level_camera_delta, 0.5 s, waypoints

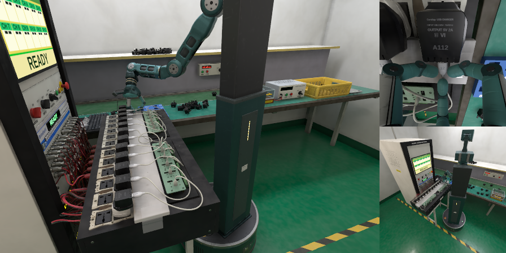R -327 403 1116, 6 100 -4, 22 2 98, 17, tips 0 -17 136, 15 9 136, -13 8 135. Base. Camera 540, -1 41 91, 100 2 0

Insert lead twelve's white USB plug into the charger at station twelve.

R502485498497510520496t500502499i497498498m500500500 B500500500
